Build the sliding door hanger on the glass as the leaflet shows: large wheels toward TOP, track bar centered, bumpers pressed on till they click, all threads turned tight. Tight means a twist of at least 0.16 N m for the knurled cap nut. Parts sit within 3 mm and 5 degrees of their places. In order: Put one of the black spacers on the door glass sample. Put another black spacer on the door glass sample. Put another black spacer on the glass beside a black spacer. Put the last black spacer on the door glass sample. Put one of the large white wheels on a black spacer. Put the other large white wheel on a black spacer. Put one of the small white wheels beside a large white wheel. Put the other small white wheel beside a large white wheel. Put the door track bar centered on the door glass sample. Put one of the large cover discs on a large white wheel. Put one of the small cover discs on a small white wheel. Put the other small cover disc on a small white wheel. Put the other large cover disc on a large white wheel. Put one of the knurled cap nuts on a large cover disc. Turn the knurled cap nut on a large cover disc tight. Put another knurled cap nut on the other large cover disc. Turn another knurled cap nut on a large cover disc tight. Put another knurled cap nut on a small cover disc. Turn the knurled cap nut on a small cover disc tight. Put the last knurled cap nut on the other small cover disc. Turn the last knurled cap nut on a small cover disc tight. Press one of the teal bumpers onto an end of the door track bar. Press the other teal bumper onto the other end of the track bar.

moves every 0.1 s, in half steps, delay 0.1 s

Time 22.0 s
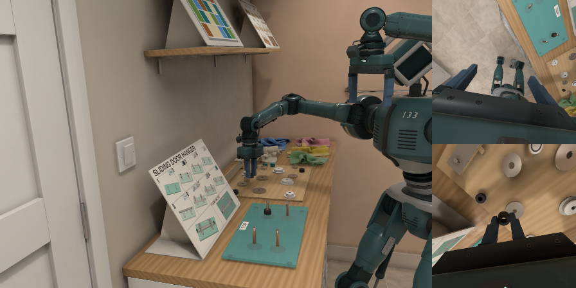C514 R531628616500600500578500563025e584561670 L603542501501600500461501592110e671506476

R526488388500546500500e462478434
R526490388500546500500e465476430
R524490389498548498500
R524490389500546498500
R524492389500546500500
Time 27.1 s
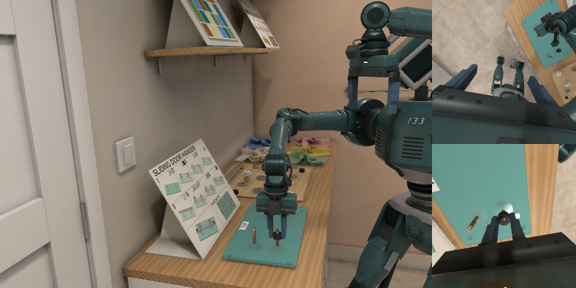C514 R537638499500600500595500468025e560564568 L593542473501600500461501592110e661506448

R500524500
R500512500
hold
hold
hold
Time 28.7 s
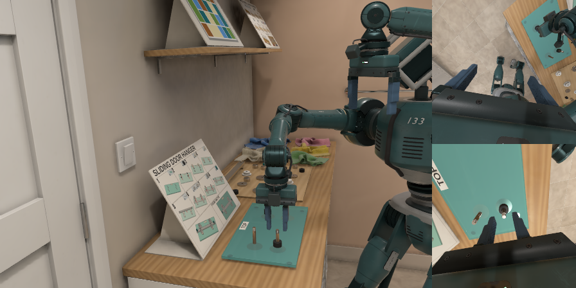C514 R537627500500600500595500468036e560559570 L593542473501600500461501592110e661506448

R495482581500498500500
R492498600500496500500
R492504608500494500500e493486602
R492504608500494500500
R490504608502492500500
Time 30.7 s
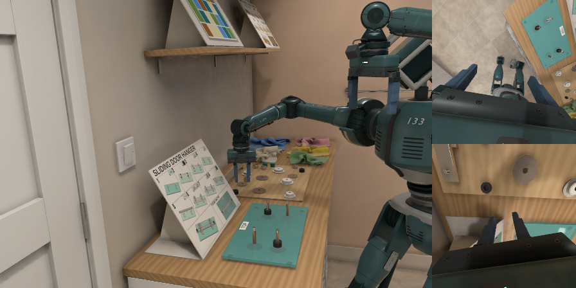C514 R520628604500600500600500495036e579562648 L593542473501600500461501592110e661506448

R471506557500498500500
R482504532
R493502514
hold
hold
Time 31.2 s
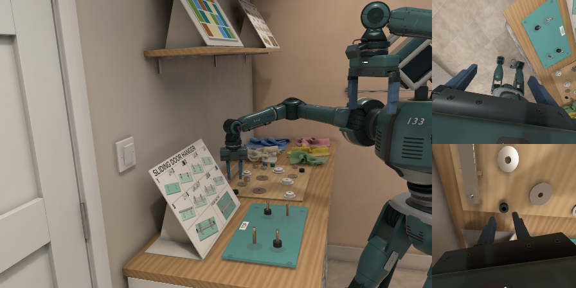C514 R514630618501600500600499497036e581564650 L593542473501600500461501592110e661506448

hold
R500514500
R500532500
R502552498
R502560498
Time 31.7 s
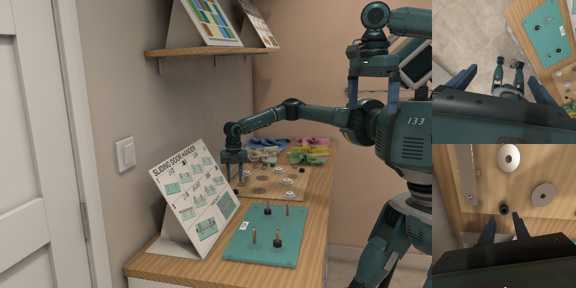C514 R514636617500600500600500497036e580565649 L593542473501600500461501592110e661506448

R500554498
R500540500
R500526500
R500512500
hold
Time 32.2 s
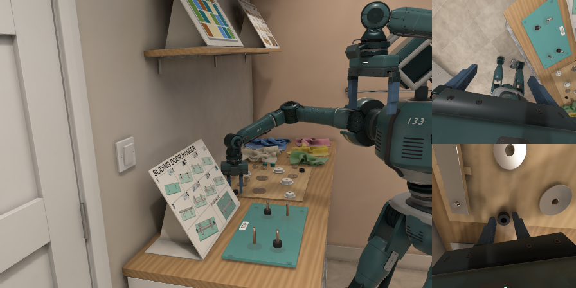C514 R514645617500600500600500497036e578567648 L593542473501600500461501592110e661506448

hold
R500500500500500500480
hold
hold
hold
R500498500
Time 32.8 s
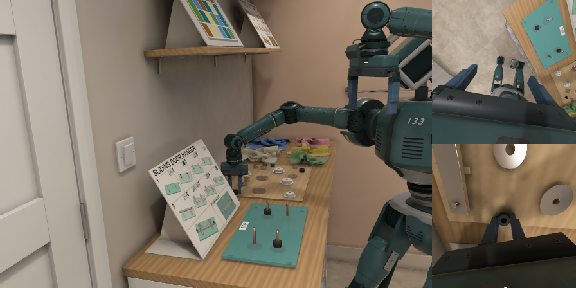C514 R514645617500600500600500497025e578567648 L593542473501600500461501592110e661506448

R500482500
R502462498e505482503
R508444488e510480508
R517434474
R530448447502500500500
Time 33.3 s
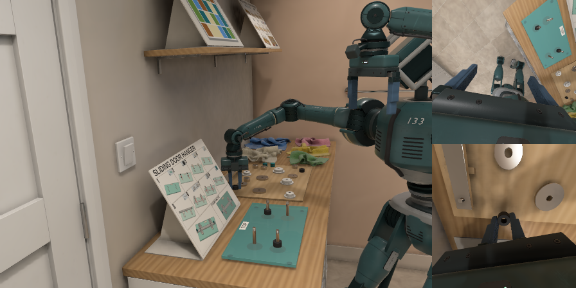C514 R515636616500600500600500497025e580564649 L593542473501600500461501592110e661506448

R542466420502502500500
R545476403500504500500
R540476398500506498500
R531478393500508498500e464478456
R524480393500508498500e460470445
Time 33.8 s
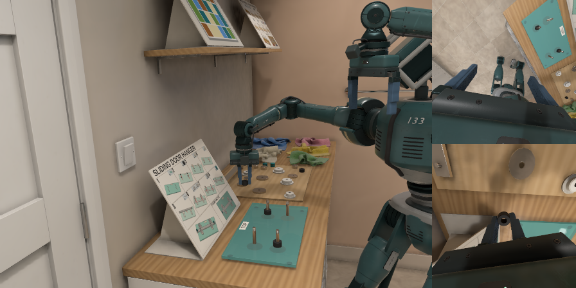C514 R525628593500600501600500494025e575561644 L593542473501600500461501592110e661506448

R518482390498510500500
R515486388498512500500
R509492388500512500500
R505496387500512498500
R501498387500510498500
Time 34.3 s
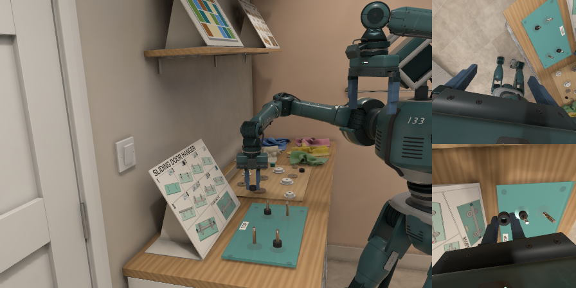C514 R528624567500600501599500485025e566556629 L593542473501600500461501592110e661506448

R499498388498510500500
R495498387498512502500e477490401
R493500387498512500500
R491498388500510500500
R489498388500508500500
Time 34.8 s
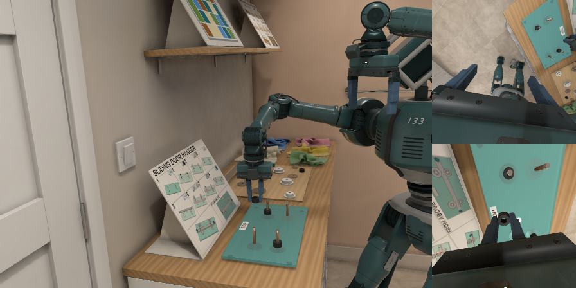C514 R526624534501600500596500473025e557555597 L593542473501600500461501592110e661506448

R487500390500506500500
R487500399498506500500
R488500423498504502500
R491498449498502502500
R495498475
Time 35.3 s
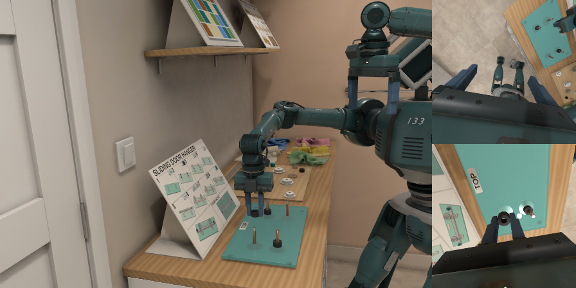C514 R522623509500600501595500468025e559559572 L593542473501600500461501592110e661506448

hold
hold
R498500500
hold
hold
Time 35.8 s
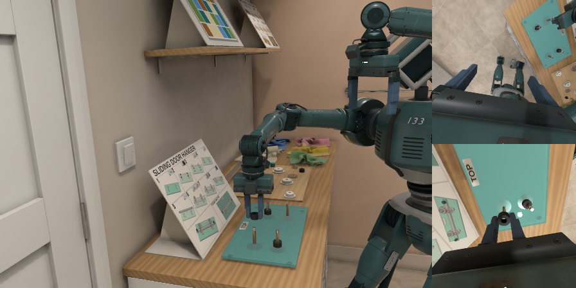C514 R522623507500600500595500468025e560559571 L593542473501600500461501592110e661506448

hold
Re496514503
Re495528507
Re493542506
Re494546501
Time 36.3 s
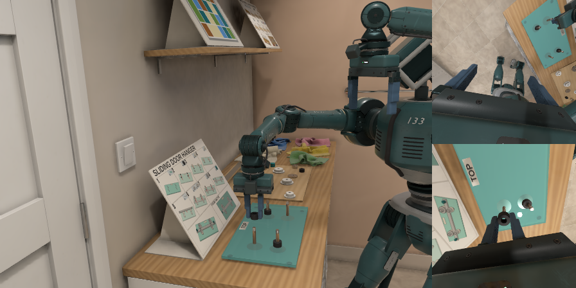C514 R522623507500600500595500468025e559562572 L593542473501600500461501592110e661506448

Re496544501
Re500542500 Le500500502
Re502540498
R500500500e505544493
Re506542491
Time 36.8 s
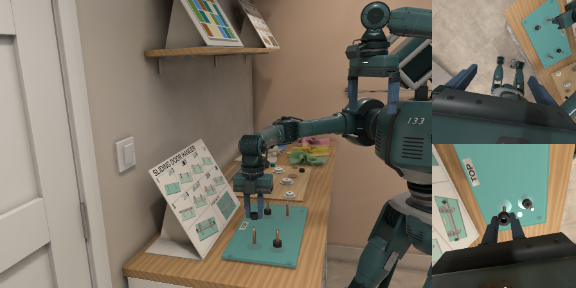C514 R522623507500600500595500468025e559576572 L593542473501600500461501592110e661506448

Re508540488
R498500500e510540488
Re511536485
Re513534485
hold
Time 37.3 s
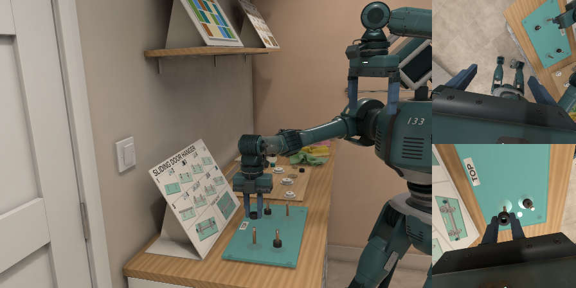C514 R522623507500600500595500468025e561585568 L593542473501600500461501592110e661506448

hold
hold
R499510496
R498520492
R498526490
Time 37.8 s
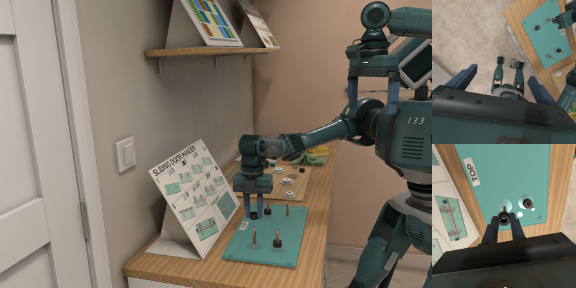C514 R522624507500600501595500468025e562586567 L593542473501600500461501592110e661506448

R498524490498502500500
R499520494
R499516496
R500516498
R502518500
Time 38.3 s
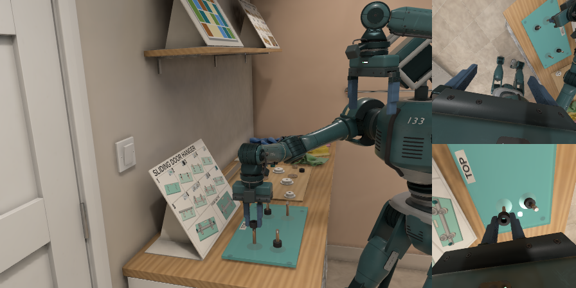C514 R521629505500600500595500468025e563588566 L593542473501600500461501592110e661506448

R500524500
R500530500
R500534500
R500534500
R500534500
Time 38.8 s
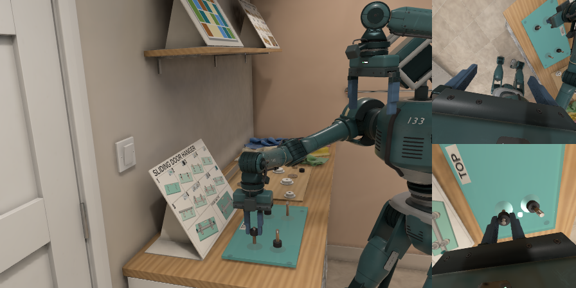C514 R521636505500600500595500468025e563591567 L593542473501600500461501592110e661506448

R500532500
R500522498
R500512500
hold
hold
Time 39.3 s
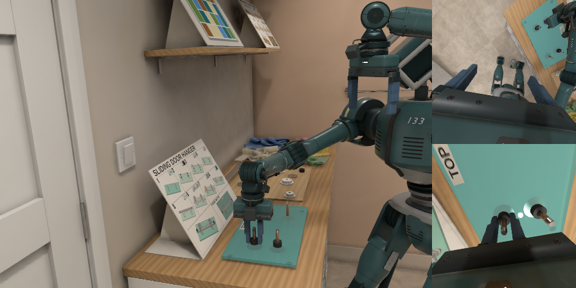C514 R521643505500600500595500468025e564593566 L593542473501600500461501592110e661506448

hold
R500504500500500500511
hold
hold
hold
R500490500
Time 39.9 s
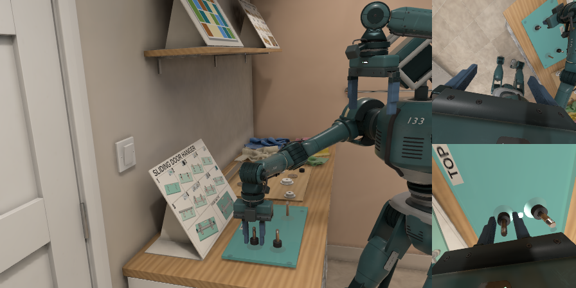C514 R521643505500600500595500468036e564594566 L593542473501600500461501592110e661506448

R500474500
R500448500
R500422502e491472496
R504416509
R511428522
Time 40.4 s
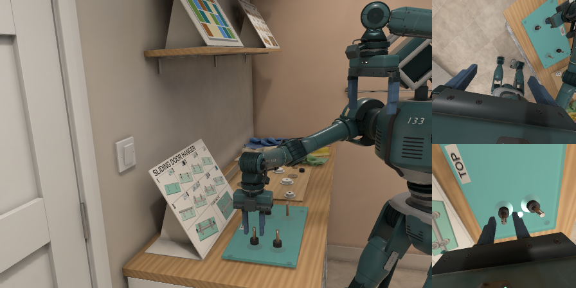C514 R521631505500600500595500468036e562589567 L593542473501600500461501592110e661506448

R518452545e482496553
R527478572e476502591
R538498592e476498618
R542508602e482486626
R544508601e492476626
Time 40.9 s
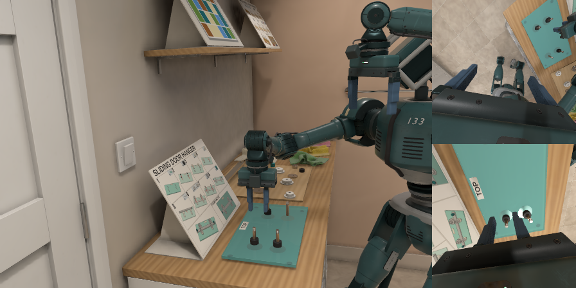C514 R528622522499600499595501468036e557587591 L593542473501600500461501592110e661506448

R546508601502500498500e503478620
R546506601
R544506603
R542506604
R542506604
